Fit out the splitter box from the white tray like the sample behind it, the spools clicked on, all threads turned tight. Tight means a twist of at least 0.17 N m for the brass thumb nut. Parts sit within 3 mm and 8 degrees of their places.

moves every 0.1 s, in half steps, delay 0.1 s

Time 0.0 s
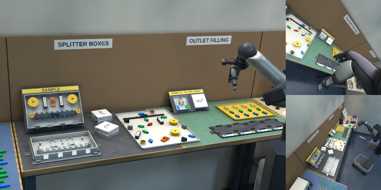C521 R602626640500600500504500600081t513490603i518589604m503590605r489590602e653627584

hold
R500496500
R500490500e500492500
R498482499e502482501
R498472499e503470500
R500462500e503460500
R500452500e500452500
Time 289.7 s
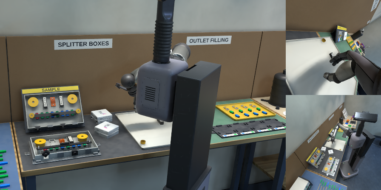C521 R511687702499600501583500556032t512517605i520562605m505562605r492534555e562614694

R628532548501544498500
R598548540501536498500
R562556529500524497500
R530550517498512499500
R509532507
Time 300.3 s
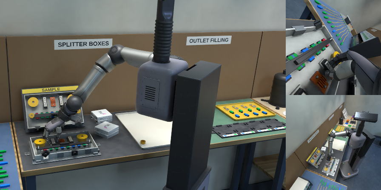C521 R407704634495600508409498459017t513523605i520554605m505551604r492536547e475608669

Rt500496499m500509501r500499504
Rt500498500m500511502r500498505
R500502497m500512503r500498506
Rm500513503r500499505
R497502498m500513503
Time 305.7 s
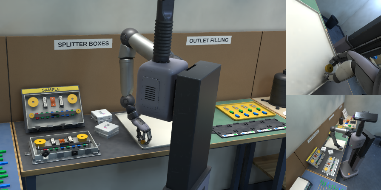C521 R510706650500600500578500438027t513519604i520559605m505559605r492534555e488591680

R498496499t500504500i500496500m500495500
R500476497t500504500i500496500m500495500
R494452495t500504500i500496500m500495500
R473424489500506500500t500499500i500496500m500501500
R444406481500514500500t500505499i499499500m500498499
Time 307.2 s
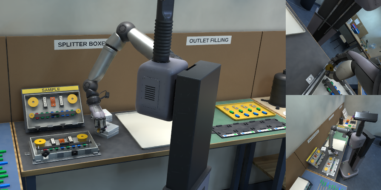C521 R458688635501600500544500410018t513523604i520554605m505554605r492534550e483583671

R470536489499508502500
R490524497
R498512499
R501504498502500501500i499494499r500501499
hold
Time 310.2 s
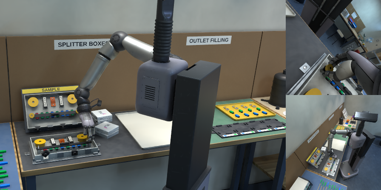C521 R449696632500600500537500407018t513523604i520554606m506554606r492536547e477593669

R500502500
R500504503500504500500t500514496i499493497m499493497
R500504503500524500500
R500504500500552500500e520492523
R500502500500588500500t501512497i499495499m500494498r499501499
R500502500500618500500t501510497i499496499m500495498
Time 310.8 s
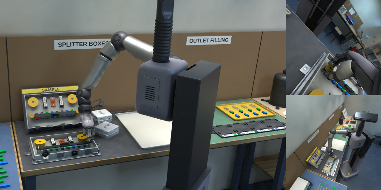C521 R449697632500600500520500402017t512523604i521553605m505553605r492536547e480592672

R500500500500638500500t501512497i499495499m500494498
R501502498500646500500t501513496i499494498
R501502498500648500500t501514496
R501502498500646500500
R503500500501646498500
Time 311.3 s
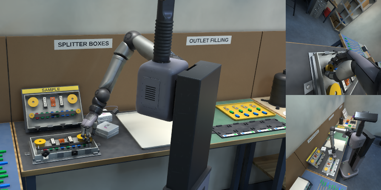C521 R449697632500600500428499431018t512522604i521552605m505553605r491537546e497600689

R502500501501648498500e531618522
R502500501500650500500
R503500500499650502500
R501502498500648503500
R500502497502648501500e437590432
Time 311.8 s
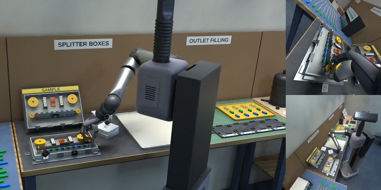C521 R449697632501600499405501531018t512523604i521553605m505554605r491537546e495621687

R501502496502648501500e441580427
R502502497500648500500t503514496m500493497e433542421
R501502496500648500500e426498423
R501500496501648498500e423464423
R501500496503648500500e431446429
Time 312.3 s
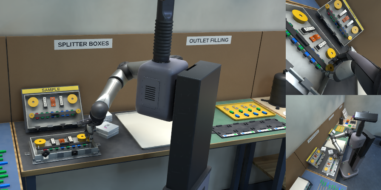C521 R449698632500600499472501596017t513523604i521553605m505553605r491537546e484629675

R500500497503648500500e443438439
R498500496502650501500e462448457
R498500496500650500500
R497500498499650502500
R498500499499648502500
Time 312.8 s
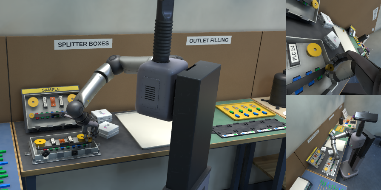C521 R449698632500600500579500561017t513523604i521553605m505553605r491537546e474620666

R498500499500648500500
R498500499500648500500
R498500499498648499500
R500500500500648500500
R500500500500648500500
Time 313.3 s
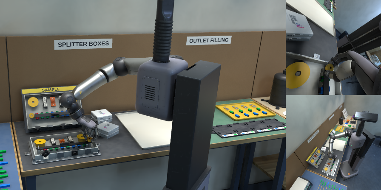C521 R449697632500600500591500458017t513523604i521553605m505553605r491537546e484624678

R500500500500646500500
R500500500500646500500
R500502500499642502500e597492565
R500500500499624502500
R501500498497596500500t501510498i498495499m500495499
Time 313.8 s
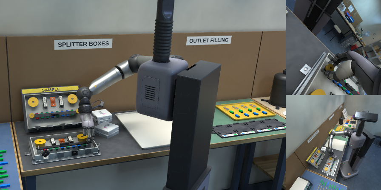C521 R449698632500600501507501400017t513523604i521553605m505554605r491537546e503623692

R501500498497558500500t500503500i499498500m500498500
R501500498499524502500t500499500i500501500m500501500
R500502500502486501500t500498500i501502500m500502500
R498502499502454501500t501497500i501503500m500503500
R498502499500416500500t501496500i500504500m500504500
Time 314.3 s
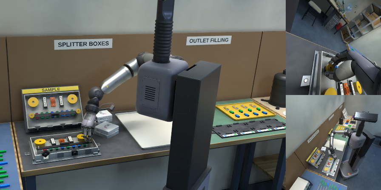C521 R449698633500600500479500402022t513522604i521556605m505556605r491537546e505622693

R500498497500386500500t500496500i499505500m500506500r500499504
R499498494500368500500m500504500
R499496494500362500500r501497506
R498496496500360500500r501498505
R500496497500360500500e419500425
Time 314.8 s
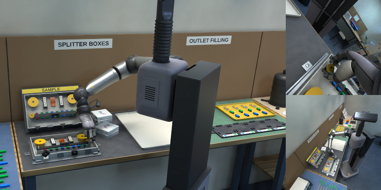C521 R449698633499600500560501420031t513518604i520561605m505562606r491534552e489624682

R500498497501360498500r500500503
R500498497501360498500
R500498497501360498500
R500498497501360498500
R502498497501360498500
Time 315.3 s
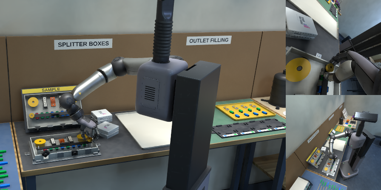C521 R449698632500600500599500511031t513517604i520561605m505562606r492534555e476622668

R502498497500362500500
R501498498500362500500e483466479
R501498498500362500500
R501498498500360500500
R502500497500360500500
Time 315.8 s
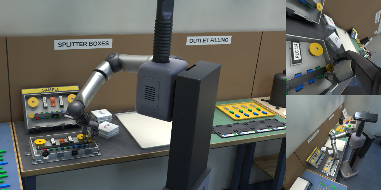C521 R449698632500600500541500591031t513517604i520561605m505562606r492534555e472614663

R502500497501360498500
R503498500501362498500e512446520
R503498500500362500500
R503498500500362500500
R501498498500360500500
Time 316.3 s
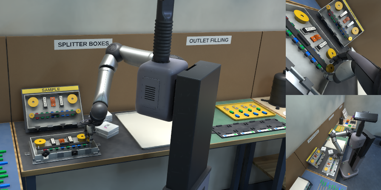C521 R449698632500600500443500582031t513517604i520561605m505562606r492534555e475602667

R501498498500360500500
R502498497500360500500
R502498497500360500500
R502498497500360500500e551472548
R501498498500360500500
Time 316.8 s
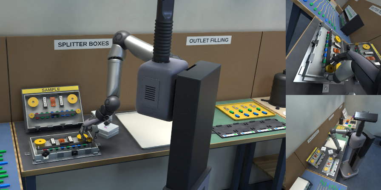C521 R449698632500600500400500493031t513517604i520561605m505562606r492534555e483590675

R502498501500360500500
R502500501500360500500
R502502504500362500500
R501502508502366501500t500504500i500496500m500495500e529580541
R500500510502384501500t500505500i500495500
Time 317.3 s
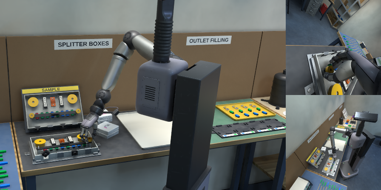C521 R449698631500600500456500410031t513517604i520561605m505561606r492534555e493600687

R500498503500410500500i500495500m500494500
R500498497498444499500t500504500i500495500m500494500
Rt499504500i500495500m500494500
Rt499501500i500499500m500500499
Rt500504499i499498499m500498498
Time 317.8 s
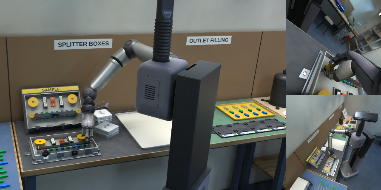C521 R449698632500600500505500400020t513522605i520555606m505554606r492534555e492605686

Rt500510497i499495498m500495497r500500498
Rt501514496i499493498m500492497
R501498498501512498500i499493498r500500497
R502498497500536500500i499492498
R502498497502570501500r500500498
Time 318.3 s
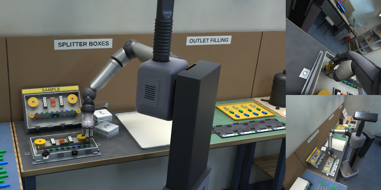C521 R449698633500600500502500400018t513524604i520555605m505554605r492534553e492605686

R502498497502604501500i499493498r500500498
R502498494500628500500t502513496r500500498
R501498496498642499500
R500498497499646502500t503514496i499495499r500500498e444438429
R500498500502648501500
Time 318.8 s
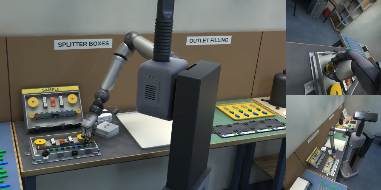C521 R449698632501600499436500423018t511522604i520552605m505553605r492534550e490594683

R502498501503648500500e444496435
R502498501503648500500t505516496i499497499r500501498
R503498500503646500500
R501498498503646500500
R501500496501646498500e460560460
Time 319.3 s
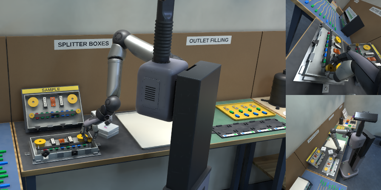C521 R449698632499600499405500532018t512523604i520554605m505553605r492535548e477594668

R501500496501646498500i499494498m500494498r500501499
R499498494501648498500
R499498494500648500500
R499498494498648499500
R499500494498648499500
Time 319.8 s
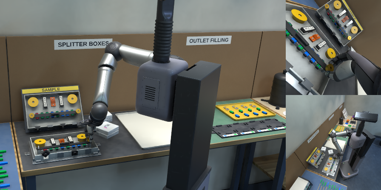C521 R449698633499600501484499599018t513523604i520553605m505553605r492536547e471608662

R498500496498648499500e503560502
R498500496500648500500
R498498496499648502500
R498498499499648502500
R498500499499646502500
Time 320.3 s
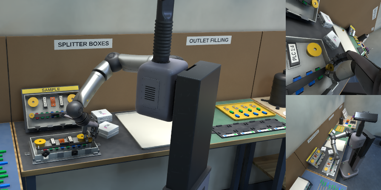C521 R449698632500600500580500560018t513524604i520554605m505554605r492536547e473618665

R498500499500646500500t504514496
R498500499500646500500
R500498500500648500500
R500498500500648500500
R500500500499648502500e582508580
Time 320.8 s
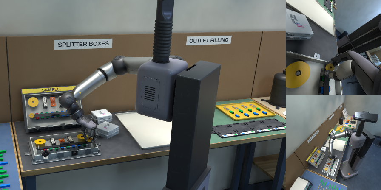C521 R449698632500600501591500458018t514524604i520554605m505554605r492536547e483622677

R502500501499646502500
R502500501499646502500
R503498500499644502500
R503500500499642502500e586478553
R501498498499630502500e560458537
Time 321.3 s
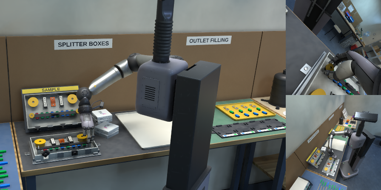C521 R449698633500600501506501400017t514524604i520555605m505554605r492536547e502620692

R501498498499608502500
R502498497496580502500t501508498i499495499m500495499
R502498497496546502500t500502500i500499500m500499500
R502498497499514502500t499499500i500501500m500501500
R502500497500480500500t500498500i500502500m500502500
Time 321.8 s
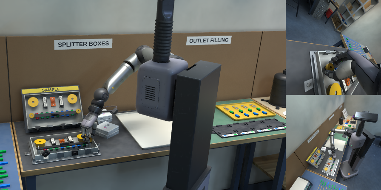C521 R449698633500600500444500417019t514523605i521556605m505555606r492536547e506613694

R500500497503448500500t500497500i500503500m500503500e500534497
R500500497500412500500t500495500i500505500m500506500r500500501
R500498497498384499500m500506499r500499504
R501496496497366500500m500504499r500498505
R498496493497356500500t499498500i499501500r500498506
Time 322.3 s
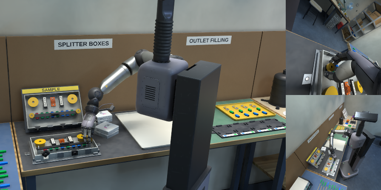C521 R449698633501600502493502400030t513519605i521561606m505561605r492535549e501621691

R498496493497354500500r500499505
R499496494498354499500
R501496496498354499500r500500502
R501498498500354500500
R501498498501354498500
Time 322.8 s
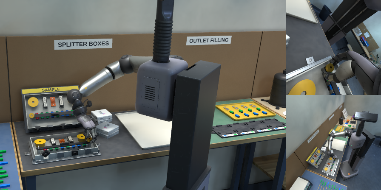C521 R449698632500600500578500437032t513517605i520562606m505562605r492534555e485622679

R501498498503354500500
R500498497503354500500e460480445
R500498497500354500500
R501498498500354500500
R501498498501356498500
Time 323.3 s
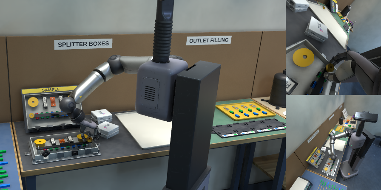C521 R449698632500600500592501539032t513517605i520562606m505562605r492533555e474619666

R501498498501356498500
R502498497501356498500
R501498498500356500500
R503498500500356500500
R503498500500354500500
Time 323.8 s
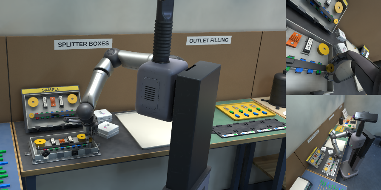C521 R449698632500600500498500600032t513517605i520562606m505562605r492533555e471607662

R502498497500354500500e520440526
R502498497500356500500
R501498498500356500500
R501498498500356500500
R502498497500354500500
